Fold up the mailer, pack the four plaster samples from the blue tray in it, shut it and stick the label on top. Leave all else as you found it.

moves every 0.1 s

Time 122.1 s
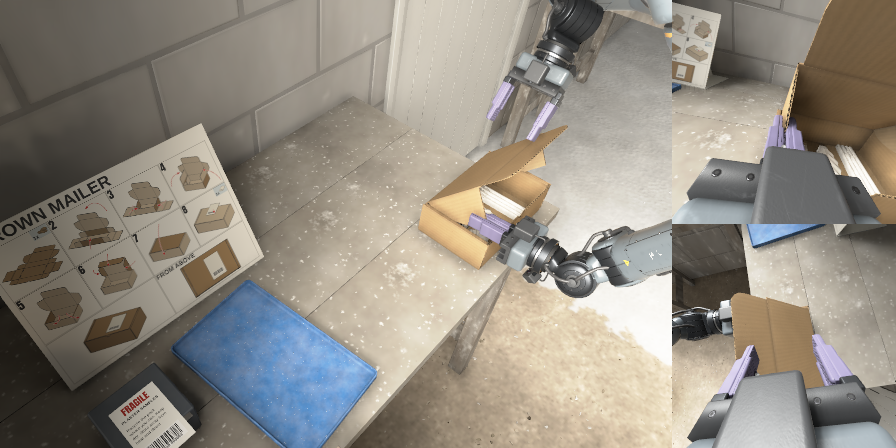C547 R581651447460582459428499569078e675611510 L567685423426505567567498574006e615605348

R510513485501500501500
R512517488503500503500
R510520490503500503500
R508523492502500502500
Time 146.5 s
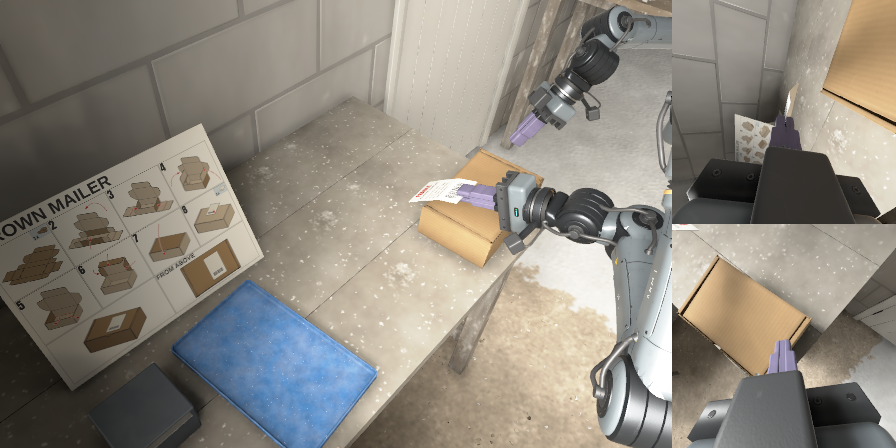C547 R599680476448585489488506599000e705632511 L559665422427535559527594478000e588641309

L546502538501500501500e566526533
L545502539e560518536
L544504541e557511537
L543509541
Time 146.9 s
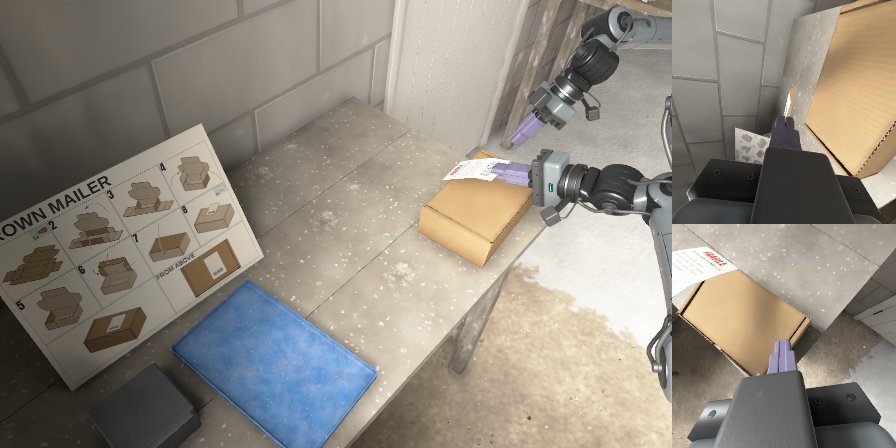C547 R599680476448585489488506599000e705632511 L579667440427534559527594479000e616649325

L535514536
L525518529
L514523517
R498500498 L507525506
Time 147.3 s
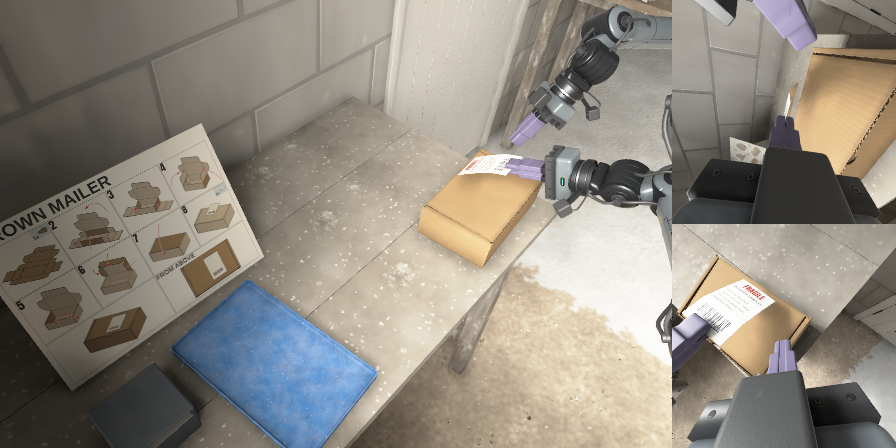C547 R599680476448585489488506599000e705632511 L588676450427534559527594479000e625651337

R489500493 L505524498
R479499487 L507522494
R468498481 L507519493
R462500477 L506516494
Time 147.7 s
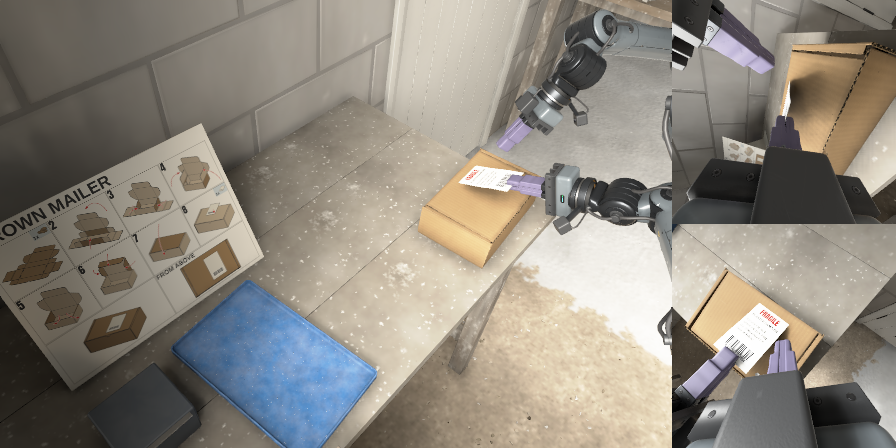C547 R588679469448585489488506599000e694638508 L591685448427534559527594479000e626651336

R461505474 L503512497
R465511474 L501509499
R476516478
R485518484
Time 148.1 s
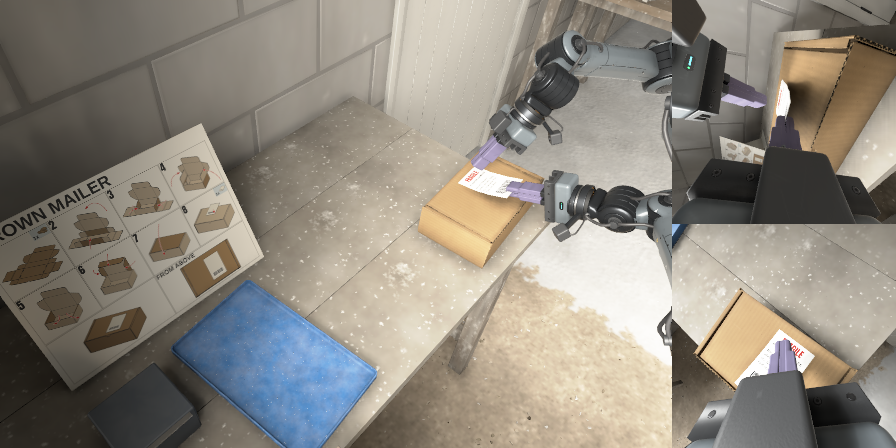C547 R575684460448585489488506599000e678646500 L592688448427534559527594479000e626651336

R494518492 L501500500
R499517499
R501514501
R501510501
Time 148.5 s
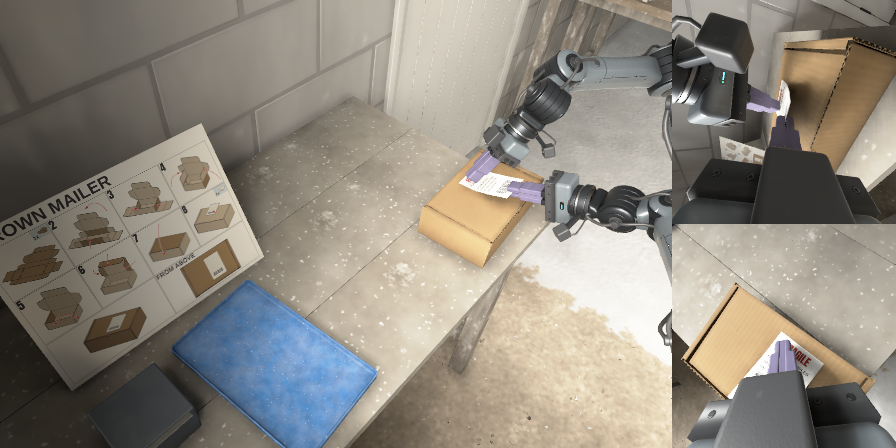C547 R574692458448585489488506599000e680647499 L592688448427534559527594479000e626651336

R500505500
hold
hold
L500500500500500500512
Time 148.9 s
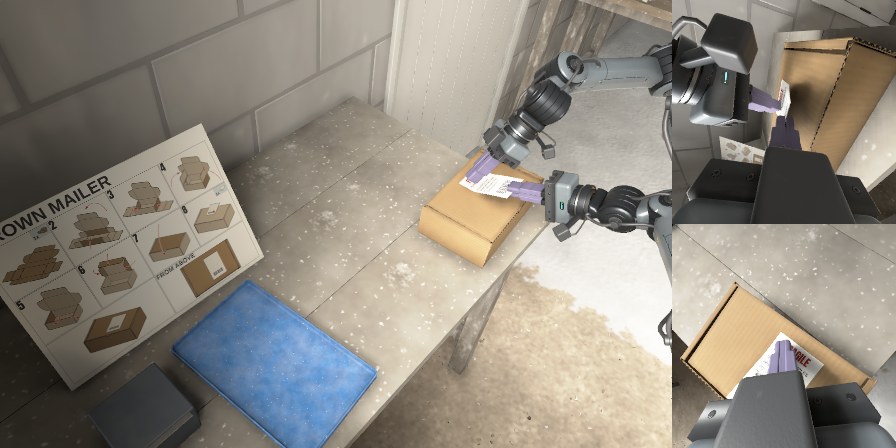C547 R574692458448585489488506599000e680647499 L592688448427534559527594479000e626651336

hold
hold
hold
hold
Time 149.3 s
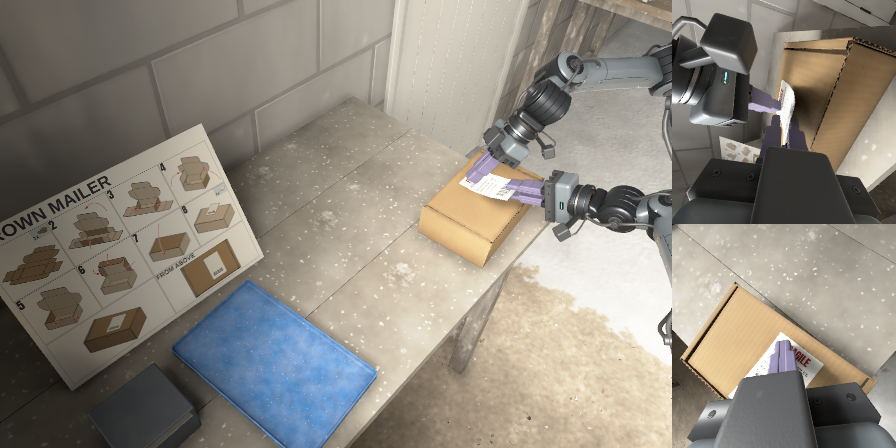C547 R574692458448585489488506599000e680647499 L592688448427534559527594479012e626651336

hold
L505498496
L513496489
L521499482500500500488
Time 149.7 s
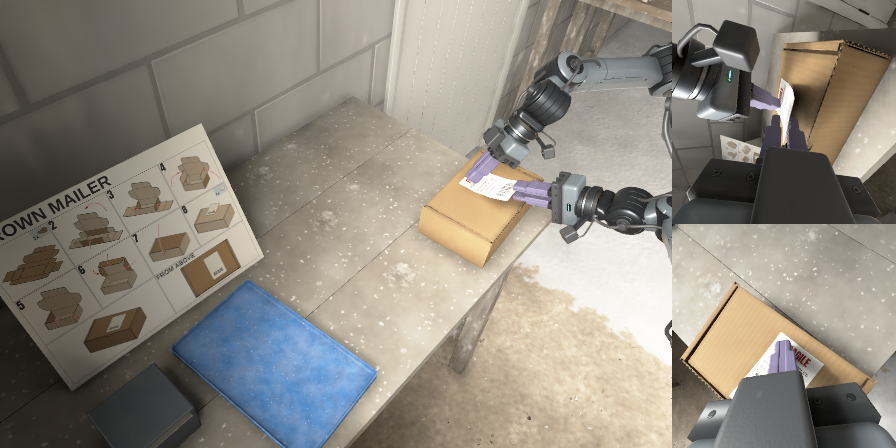C547 R574692458448585489488506599000e680647499 L596687445427534559527594479012e627650335

L524506480
L520514484
L511522491
R502503498 L500524499
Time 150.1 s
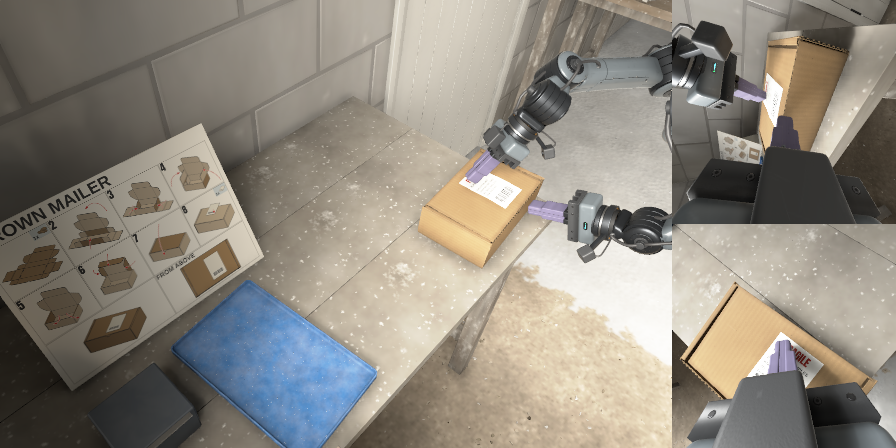C547 R574692458448585489488506599000e680647499 L603694439427534559527594479000e630648332

R505503495 L492518506
R512504490 L492510506
R519504485 L497504502
R523504482
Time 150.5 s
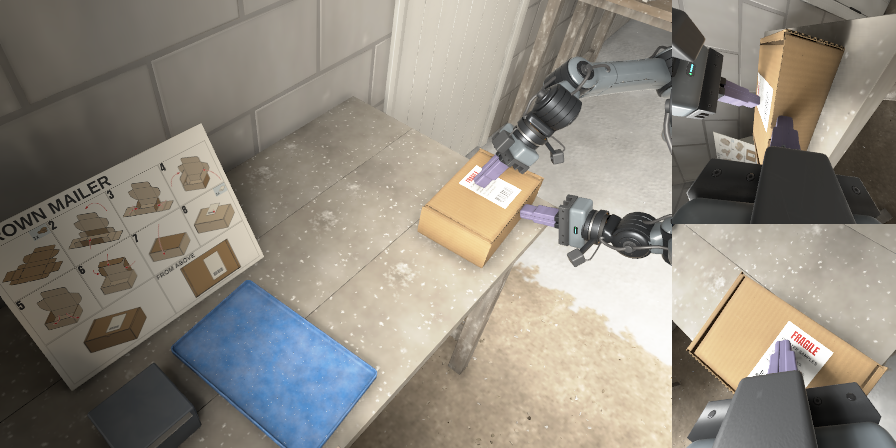C547 R579692454447584489488505599000e684647498 L600698441427534559526594479000e629649334

R523504482
R523504482
R524504481e516495503
R522504483e512495504
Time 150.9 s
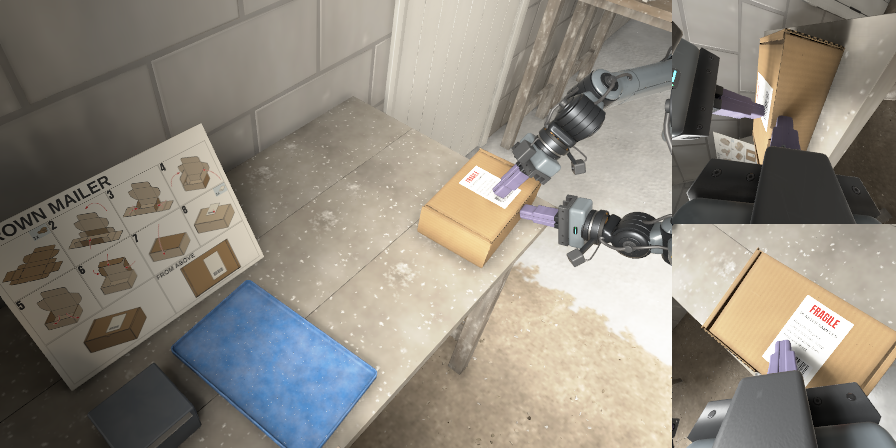C547 R588692447447584489488505599000e691645499 L600698441427534559527594479000e629649334

R518504486
R513504489
hold
R503501497
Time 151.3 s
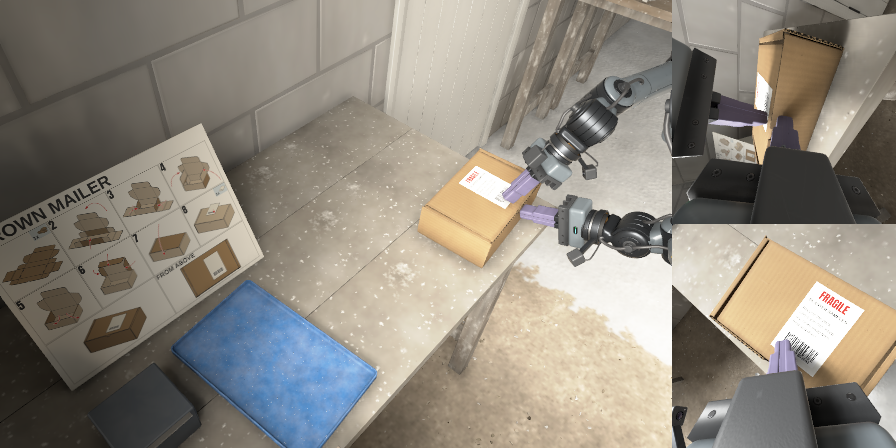C547 R591692444447584489488505599000e694644500 L600698441427534559527594479000e629649334

R501496499
R504487508 L504497496500500500540
R512478524 L512492487
R520478537 L514484475
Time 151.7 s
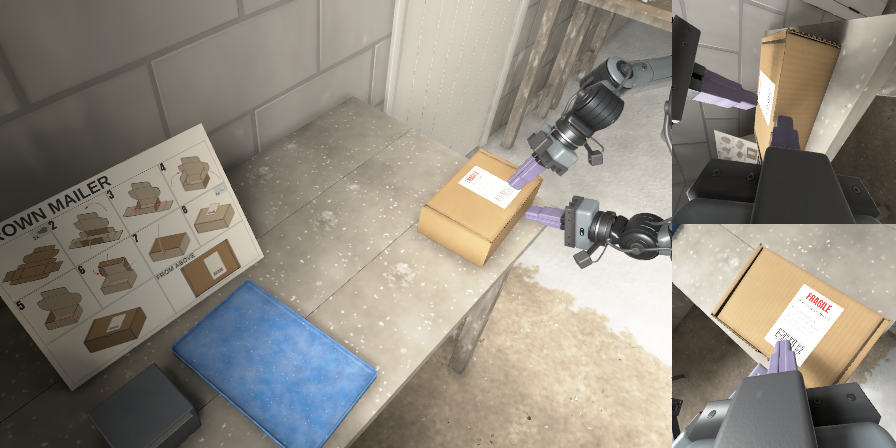C547 R595686450448584489488506599000e697643500 L603695437427534559527594479000e630648332

R522484543 L508475464e502481463
R518490545500500499530 L499472460e499478459
R517493547 L495474464
R516494545 L495479473
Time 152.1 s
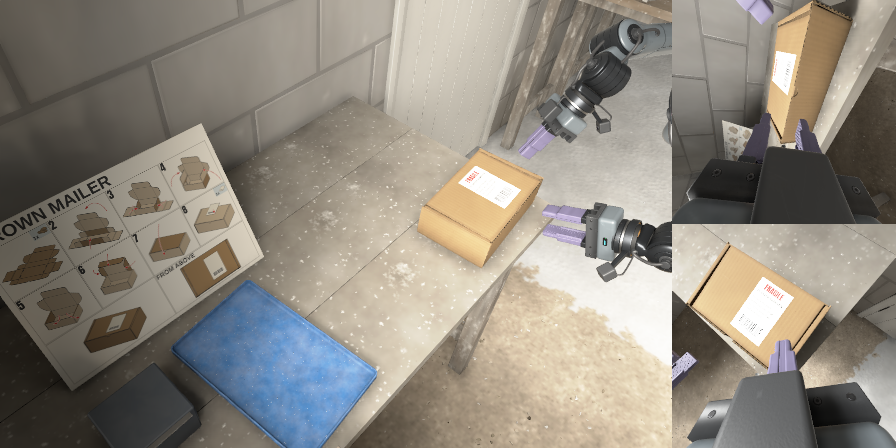C547 R603681470448585489488506599000e707631511 L603684421427535559527594478040e629640316

R514495539 L497485480
R511497531 L498491487
R508498522 L498496494
R505499514
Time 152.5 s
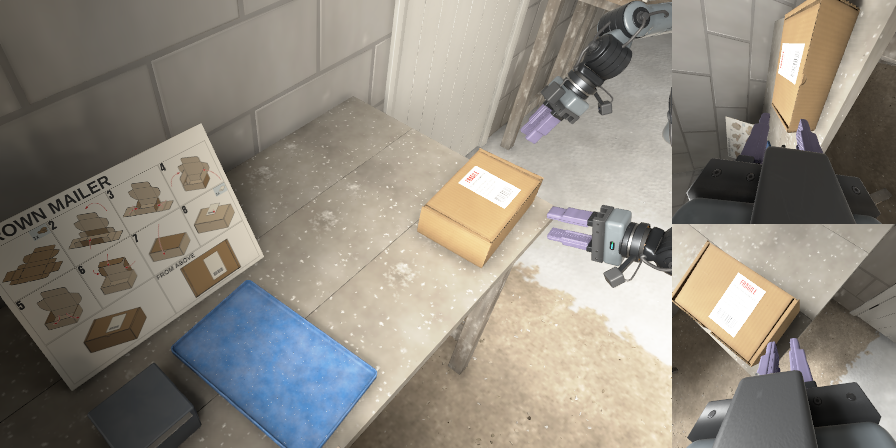C547 R608680482449585489488506599026e714619517 L602681416427534559527594479040e627636310

hold
R500500501
hold
hold
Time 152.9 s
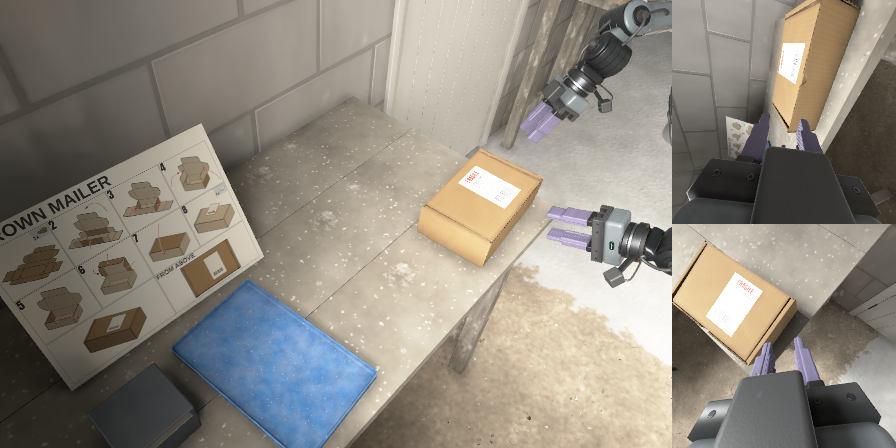C547 R608680483449585489488506599030e715617518 L602681417427534559527594479040e627636310

hold
hold
hold
hold
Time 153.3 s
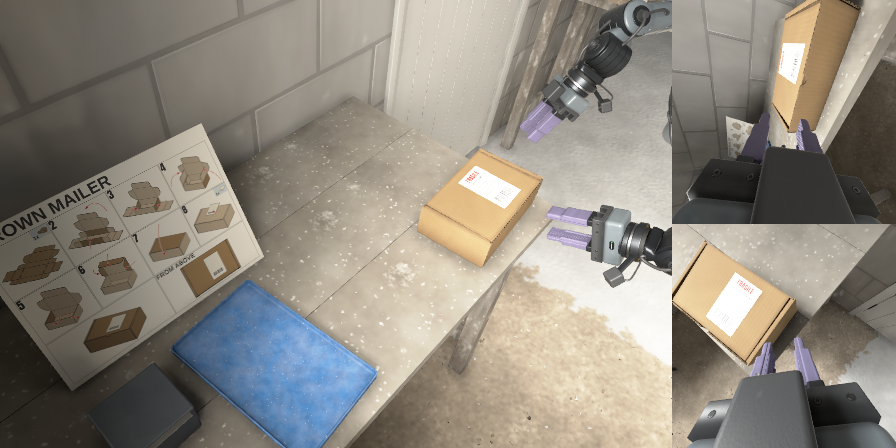C547 R608680483449585489488506599030e715617518 L602681417427534559527594479040e627636310

hold
hold
hold
hold
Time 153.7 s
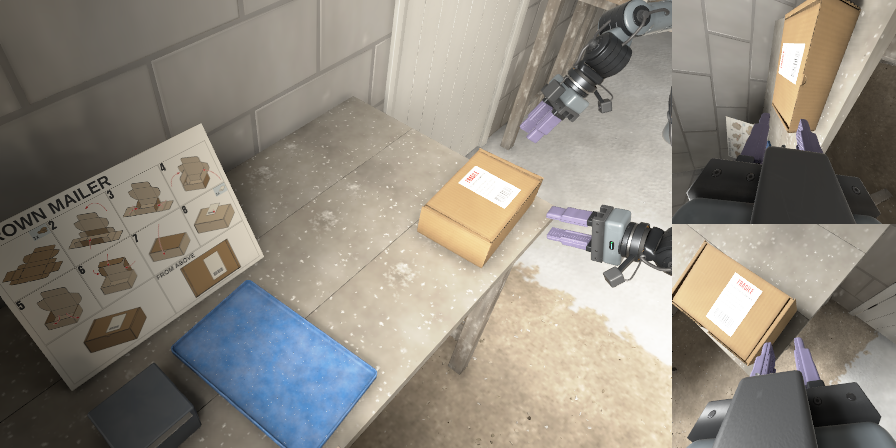C547 R608680483449585489488506599030e715617518 L602681417427534559527594479040e627636310

done
